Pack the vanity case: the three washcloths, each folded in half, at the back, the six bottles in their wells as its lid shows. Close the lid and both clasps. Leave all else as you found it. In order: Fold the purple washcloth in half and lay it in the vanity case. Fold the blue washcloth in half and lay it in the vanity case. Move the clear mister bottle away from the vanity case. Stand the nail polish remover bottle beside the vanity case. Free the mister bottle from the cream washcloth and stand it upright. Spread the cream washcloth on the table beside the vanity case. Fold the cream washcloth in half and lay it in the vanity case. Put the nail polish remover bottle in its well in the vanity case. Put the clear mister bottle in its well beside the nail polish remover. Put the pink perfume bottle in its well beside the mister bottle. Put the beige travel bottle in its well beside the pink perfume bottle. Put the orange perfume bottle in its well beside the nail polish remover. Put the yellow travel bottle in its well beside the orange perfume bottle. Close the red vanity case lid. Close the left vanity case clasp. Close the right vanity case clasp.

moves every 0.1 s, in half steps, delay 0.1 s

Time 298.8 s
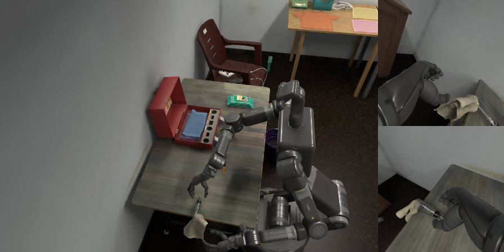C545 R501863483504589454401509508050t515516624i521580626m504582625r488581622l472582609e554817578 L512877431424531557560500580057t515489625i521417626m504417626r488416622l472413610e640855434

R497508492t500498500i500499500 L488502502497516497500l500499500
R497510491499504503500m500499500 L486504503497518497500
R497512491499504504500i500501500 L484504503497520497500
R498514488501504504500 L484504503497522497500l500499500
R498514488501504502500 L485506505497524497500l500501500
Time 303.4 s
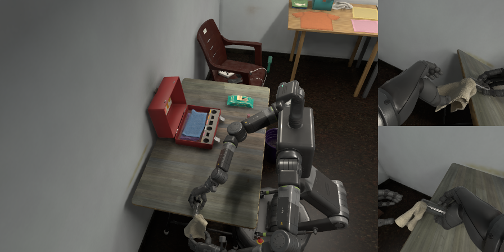C545 R498875474492589455402500518027t516526624i522568626m504568625r488561621l472563609e558823564 L499884438477542588597500525063t515492625i521414626m504414626r488414622l474418611e589813394

hold
hold
hold
hold
hold
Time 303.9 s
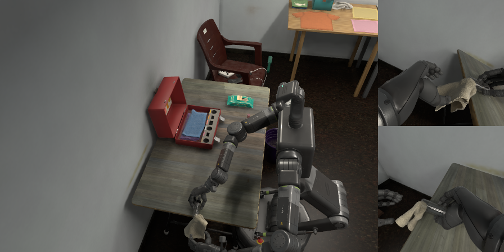C545 R498875474492589455402500518027t516526624i522568626m504568625r488561621l472563609e558823564 L499884438477542588597500525063t515492625i521414626m504414626r488414622l474418611e589813394

hold
hold
hold
hold
hold
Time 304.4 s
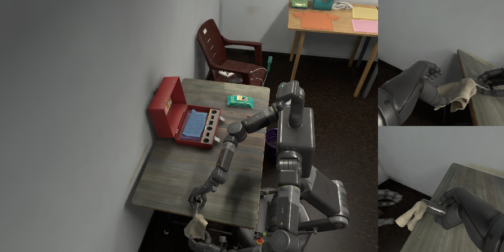C545 R498876474492589455402500518027t516526624i522568626m504568625r488561621l472563609e558823564 L499884438477542588597500525063t515492625i521414626m504414626r488414622l474418611e589813394

hold
hold
hold
L499498504t500506500i500494500m500494500r500493500l499490497
L498500507500502500500t500507500i500493500m500493500
R500498500 L494502508500504500500
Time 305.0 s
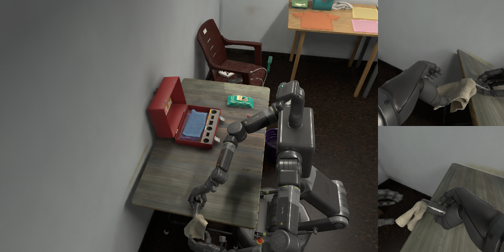C545 R498876474492589455402500518027t516526624i522568626m504568625r488561621l472563609e558823564 L499884438477542588597500525070t515495625i522411626m504411626r488410622l474415610e589813394

R499498498 L489502510502506499500l499493498
R501498496 L484504516503508501500l499493498
R501498496 L484508520503510501500
R501498496 L484510522503510501500
L488508525503510501500
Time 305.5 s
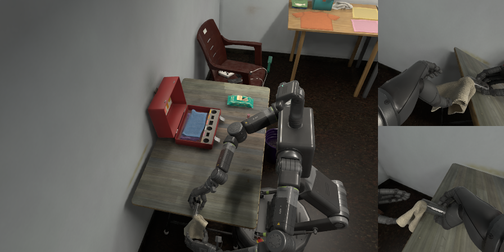C545 R498875473492589455402500518027t516526624i522568626m504568625r488561621l472563609e558823563 L495887442484540590599500517077t515499625i522407626m504407626r488407622l473406607e585820398

R502498499 L493506528502508499500
L497506528
R502500499 L502506529500502500500
L502506531501504502500
L502506531
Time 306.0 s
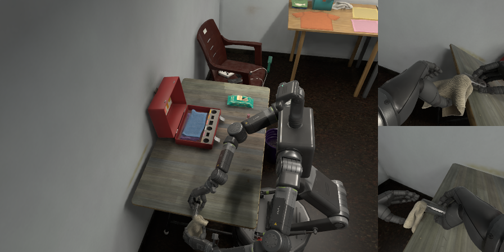C545 R497876473492589455402500518027t516526624i522568626m504568625r488561621l472563609e558823563 L494889450489539592599500512077t515499625i522407626m504407626r488407622l473405607e583824400

L505508532500504500500
Ri498473489r500497499 L504506530502504499500
L502504529502504499500
L502504525
L503504520500502500500
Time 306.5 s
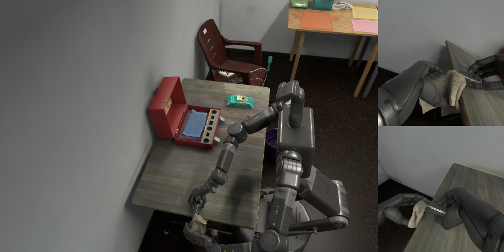C545 R497876473492589455402500518027t516526624i521568625m504568625r487561621l472563609e558823562 L494891457492538592600500509077t515499625i522407626m504407626r488407622l473405607e582827402

L503502514
L501498510
hold
hold
Rt502540482i499473490
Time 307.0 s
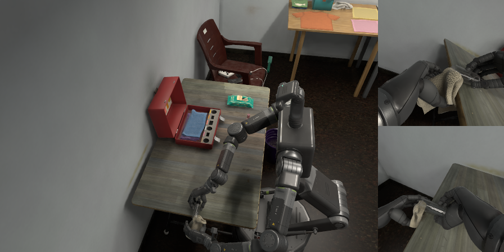C545 R498876473492589455402500518027t516526624i521568625m504568625r487561621l472563609e558823562 L494892459493538592600500508077t515499625i522407626m504407626r488407622l473405607e581828403

Lt500501499
hold
hold
hold
hold
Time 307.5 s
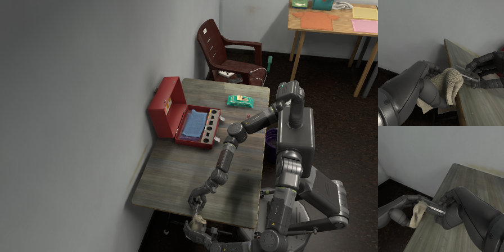C545 R497876473492589455402500518027t515526624i520568625m503568625r487561621l472563609e558823562 L494892459493538592600500508078t514500624i522407626m504407626r488407622l473405607e581828403

Lt501500501
L503498501
hold
hold
Li499498499r500501500
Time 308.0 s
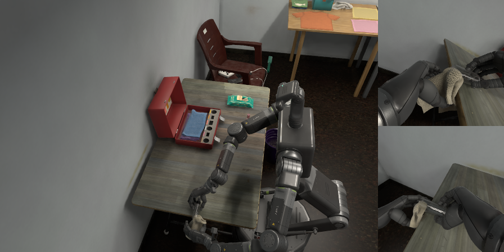C545 R497876473492589455402500518027t515526624i520568625m503568625r487561621l472563609e558823562 L495892459493538592600500508078t515500625i522407626m504407626r488407622l473405607e581828403

Lt501494501i499501500m500501500r500504500l500504502
Lt501489501i500504501m500503500
Lt501488501i500505501r500503500
Lt500493500r500502500l500501500
Lt500499499m500501499r500502500l500501500
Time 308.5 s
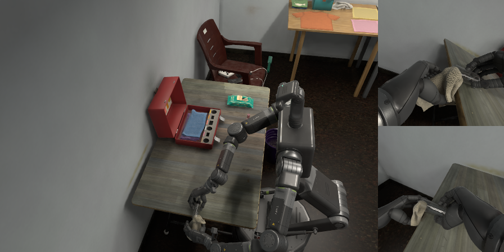C545 R497876473492589455402500518027t515526624i520568625m503568625r487561621l472563609e558823562 L495892459493538592600500508063t515489626i521411626m504410626r488411622l473411609e581828403

Lt500502499i500501499m500502499r500503500l499501500
Lr500504500l499501499
Li500501499m500503500r500505500l499501499
Li500501500r500504500l499501499
Li500501500m500503500r500503500l499499498
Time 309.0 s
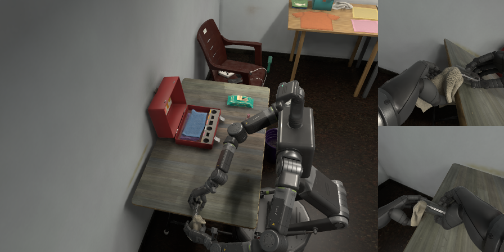C545 R497876473492589455402500518027t515526624i520568625m503568625r487561621l472563609e558823562 L495892459493538592600500508062t515490625i521413625m504413625r488417622l473419611e581828403

Li500501500r500502500l499498498
hold
Li500501500r500501500l500500499
Lm500501500
Lr500501500
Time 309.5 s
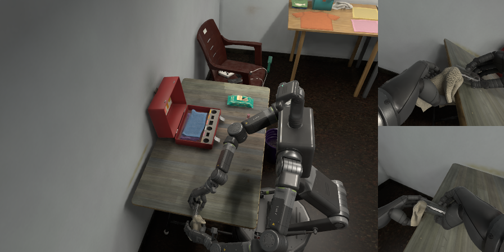C545 R497876473492589455402500518027t515526624i520568625m503568625r487561621l472563609e558823562 L495892459493538592600500508061t515490625i521414625m504415625r488419622l473418609e581828403

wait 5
Lt500497500i500502500m500501500
Lt501484499i500509500m500505500
Lt503467494i500517499m500510499r500501500l500501500
Rm501485494 Lt504456485i500525495m500515497r500504500l500504500
Lt504464484i500524494m500517497r499510500l500509500
Lt503477488i499519494m500515497r499512500l500512500
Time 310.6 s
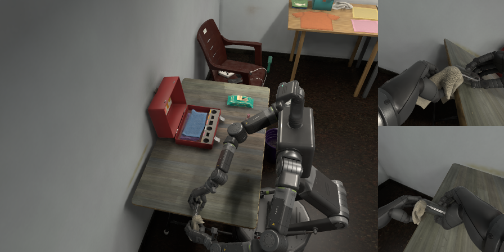C545 R497876473492589455402500518027t515526624i520568625m503568625r487561621l472563609e558823562 L495892459493538592600500508012t517457618i521433624m504429623r488423622l473421609e582828403

R503500501 Lt502480490i499519494m500512498r500510500l500510500
Lt502478489i499520494m501511498r500507500l500507500
Lt502477488i500521493m501511497r500505500l500505500
R501500502 Lt503476487i500521493m501512497r500505500l500504500
Lt503475486i499522492l500503500
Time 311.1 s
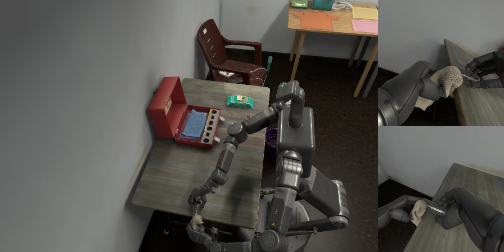C545 R498876473492589455402500518027t515526624i520568625m503568625r487561621l472563609e558823562 L495892459492538592600500508007t518457619i521435624m504435624r487436622l472435609e582828403

Lt502474486i499522492m500512496r500503500l500503500
Lt502473486i499523492m500513496r500503500
Lt503472485m500513495l500502500
Li499524491r500503499l500502500
Lt503471484m501514495r500504499l500502500
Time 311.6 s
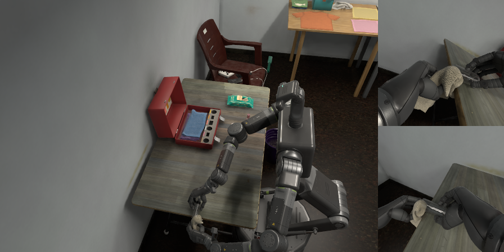C545 R497876473492589455402500518027t515526624i520568625m503568625r487561621l472563609e558823562 L495892459493538592600500508007t517458620i520435625m503437625r487439622l472439609e582828403

Li500525490l500502500
hold
Lt504470483m501514494
Ll500501500
hold
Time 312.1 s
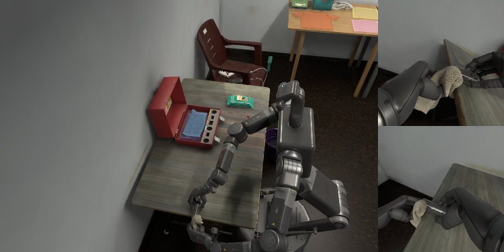C545 R497876473492589455402500518027t515526624i520568625m503568625r487561621l472563609e558823562 L495892459493537592600500508006t516458621i516436625m503438626r487442622l472442609e582828403

hold
L501498502500500500500
Rt501540482
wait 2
L500500500
L500504500
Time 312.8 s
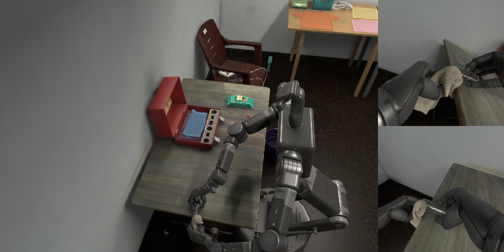C545 R497876473492589455402500518027t514526624i520568625m503568625r487561621l472563609e558823562 L495892459493537592600500508006t516458621i516436625m503438626r487442622l472442609e582828403

L500506500
L500508500
L500508500
L500508500
L500510500
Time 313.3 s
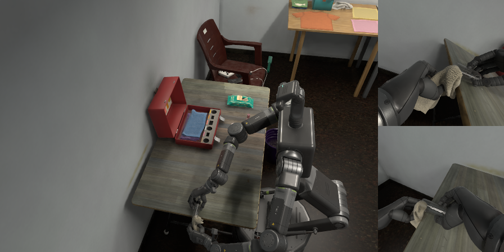C545 R497876473492589455402500518027t514526624i520568625m503568625r487561621l472563609e558823562 L495894459492537593600500508006t517458621i516436625m503438625r487442622l472442609e581830404

L500510500
L502510499
R501502502 L502512499t504469482r501502500
L502514499
L502516499
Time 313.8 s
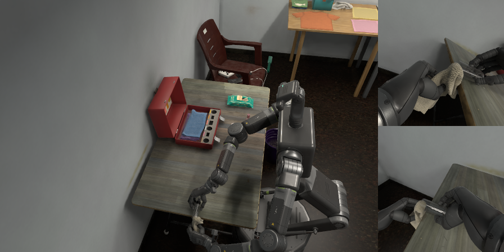C545 R498876473492589455402500518027t514526624i520568625m503568625r487561621l472563609e558823562 L495895459492537593600501508006t517458621i516436625m503438625r487442622l472442609e581831404

R501502502 L502516499
L502518499
L502520499
L502520499i504524491
L502522499
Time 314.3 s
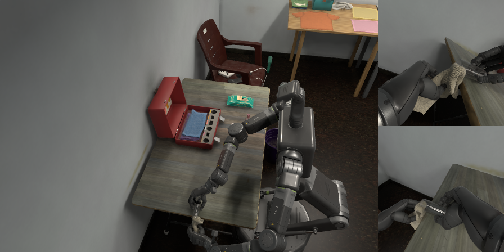C545 R498875472492589455402500518027t515526624i520568626m503568625r487561621l472563609e558823562 L495897458492536593600502508006t520459621i519437625m504439625r488442622l472442609e581833406

L504524499t501468482r500502499
L504522499m501513495l500501500
L504522499t498467481i495524490
L503522501m501513494r500502500
L504526501
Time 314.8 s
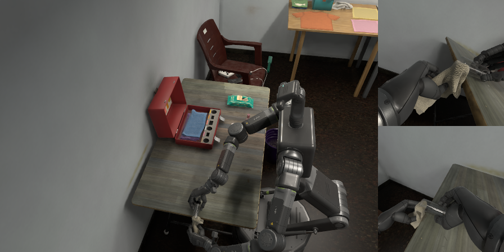C545 R498875472491589455402499518027t515526624i520568626m503568625r487560621l472563609e558823562 L495898458492536593600502508006t524459621i524437626m504440625r488444622l472443609e580834407

L504530499
L504530499
L504528499
Ri500472489m501485493r500499500
hold
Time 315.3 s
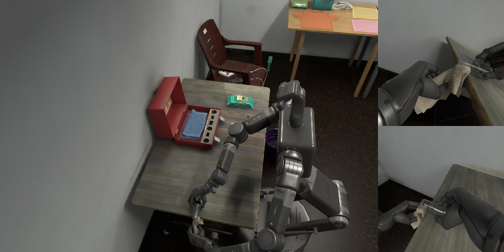C545 R498875472491589455402499518027t515526624i521568626m503568625r487560621l472563609e558823562 L495900458492536593600502508005t525459621i523437626m505440625r488445622l472443609e580836408

Lm500512495
Li497525490
hold
hold
Lt493465481i488522491m500512495r500501500l500501500
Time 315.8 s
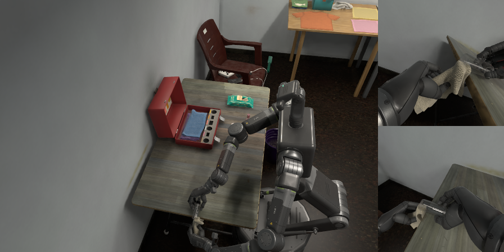C545 R497875472491589455402500518027t515526624i523568626m504568624r487560621l472563609e558823562 L495901458492536593600501508005t530460621i532439625m504442625r488445622l472443609e580836408

hold
Li490524490l500501500
Li494527489r500501500
Lm502512495l500501500
hold
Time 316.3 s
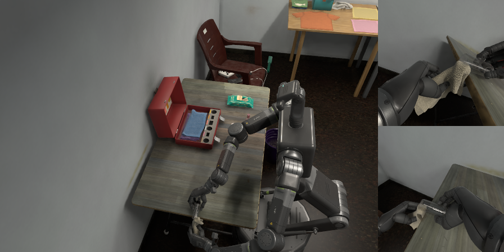C545 R498875472491589455402500518027t515526624i523568626m504568624r487560621l472563609e558823562 L495901458492536593600502508003t529458621i525436626m503443625r488446622l472444609e580836408

Lt494467481
hold
Li498528488
hold
hold
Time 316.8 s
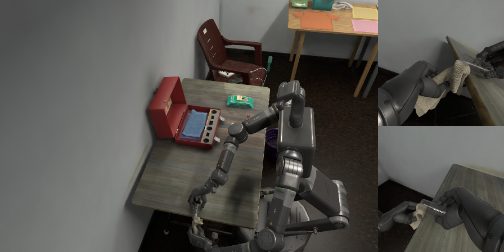C545 R498875472491589455402500518027t515526624i523568626m504568624r487560621l472563609e558823562 L495901458492536593600502508001t529457621i518437626m505444625r488447622l472445609e580836408

hold
Rt502540483m501485495r501498500
hold
hold
Rt502540482i497472489m501485494r500501500
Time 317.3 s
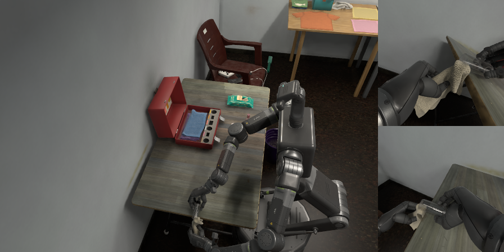C545 R498875472491589455402500518027t515526624i523568626m504567625r488560622l472563609e558823562 L495901458492536593600502508001t529457621i517438626m505444625r488447622l472445609e580836408

hold
hold
Rm501486494r500496498
hold
hold
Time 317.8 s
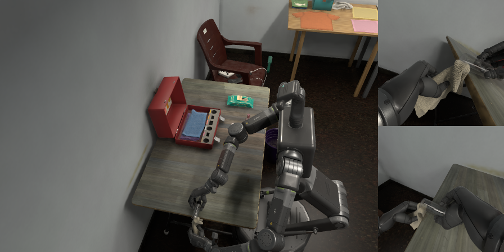C545 R498875472492589455402500518027t516526624i516568625m503567624r488559621l472563609e558823562 L495901458492536593600502508001t530456621i517438626m505444625r488447622l472445609e580836408

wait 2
R499506504 L504520501
L504524499
Rt500540482 L504524499
L504524499
L504526499t491468481i503526489m500510495r500501500l501501500
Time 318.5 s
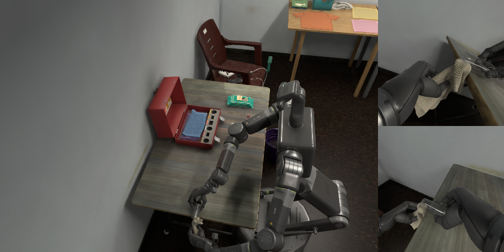C545 R498875472492589455402500518027t516526624i516568625m503567624r488559620l472563609e558823562 L495901458492536593600502508000t531456620i517438625m505445624r488447622l472445609e580836409

L502526499
L504528499
Rt499540482r500498500 L504526499i500527489m500508496
L504528499t488467481l500501500
L504528499i500527488
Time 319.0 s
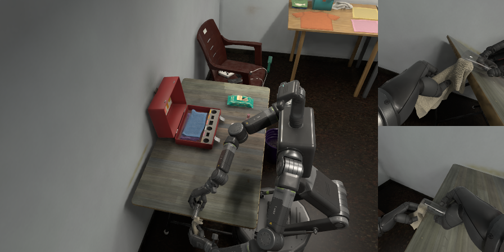C545 R498875472492589455402500518027t516526624i516568625m503567624r488559620l472563609e558823562 L495903458492536593600503508000t534456620i520438626m504448623r488448622l473446609e580837409

Rt498540482r500501500 L504528499m501507496r500501500
L503522501i502527488
L504524499
Ri504471489r500498499 L504524499
L504526499
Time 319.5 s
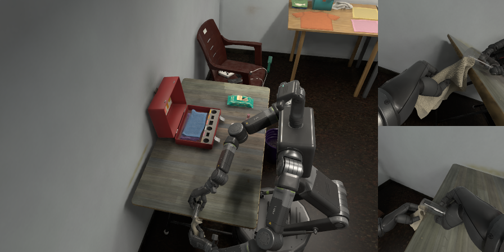C545 R498875472491589455402500518027t515526624i516568625m503567624r488560621l472563609e558823562 L495905458492536593600503508000t535454620i519439626m504449623r488449622l473446609e579839411

hold
Ri497474490m500486495r500497499
hold
hold
hold
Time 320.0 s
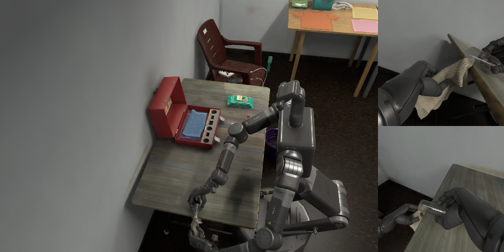C545 R497875473491589455402499518026t514526624i524567625m504567625r487560621l472563609e558823562 L495905458492536593600503508000t535454620i519439626m504449623r488449622l473446609e579839411

hold
hold
hold
Rt502540483
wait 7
Rt503540482i496473489
hold
hold
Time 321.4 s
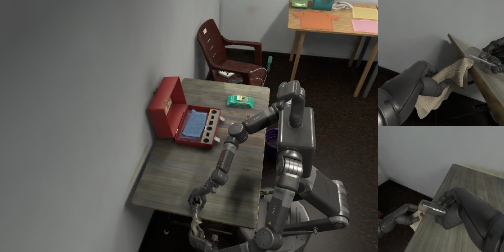C545 R497875472491589455402499518027t514526624i522568625m504567625r487559621l472563609e558823562 L495905458492536593600502508000t535454620i519439626m504449623r488449622l473446609e579839411

hold
hold
Rr501499500
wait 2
L503524497
L505528496
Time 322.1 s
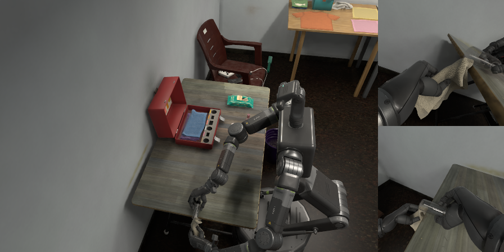C545 R498875472491589455402499518027t514526624i519568625m503567625r488560621l472563609e558823562 L495905458492536593600503508000t535454620i519439626m504449623r488449622l473446609e579839411

L505530496
L505530496
L502524499
L504528499
L506530498
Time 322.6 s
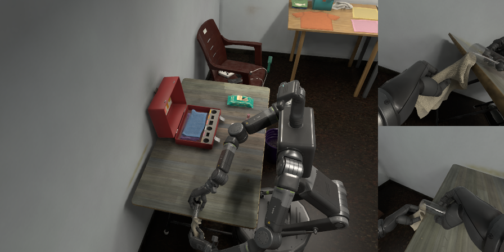C545 R498875472491589455402499518027t515526624i519568625m503567625r488559621l472563609e558823562 L494908457492536593600503508000t535454620i519439626m505449622r488449622l473446609e578841413

L506532498
L505532496
L503528497
hold
Lm500505498
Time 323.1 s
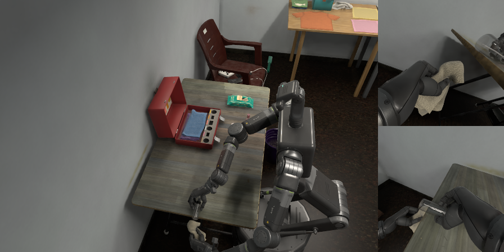C545 R497876472492589455402500518026t514526624i519567625m503567625r488560621l472563609e558823562 L495913456492537592600501508000t534452619i518440626m505451622r488449622l473446609e577843415

hold
Ll500501500
Lr500501500
Lm501505497
L503498501
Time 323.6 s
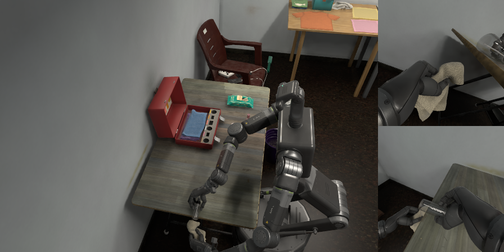C545 R497876472492589455402500518026t513526624i519567625m503567625r488560622l472563609e558823562 L495913457492537592600500508000t534452619i518440626m504451622r488449622l473447609e577843415

hold
hold
hold
hold
hold
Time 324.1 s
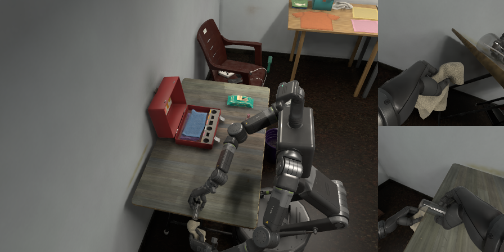C545 R497876472492589455402500518026t513526624i519567625m503567625r488560622l472563609e558823562 L495913456492538592600500508000t534452619i518440626m505451622r488450622l473447609e577843415

hold
hold
hold
hold
hold
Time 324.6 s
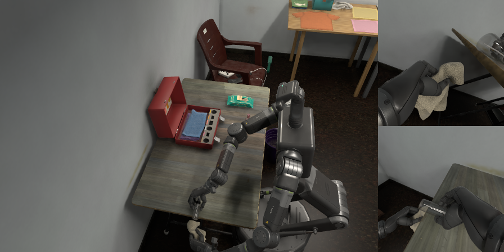C545 R497876472492589455402500518026t513526624i519567625m503567625r488560622l472563609e558823562 L495913456492538592600500508000t534452619i518440626m505451622r488450622l473447609e577843415

hold
hold
Rt505540482r500497498
hold
hold
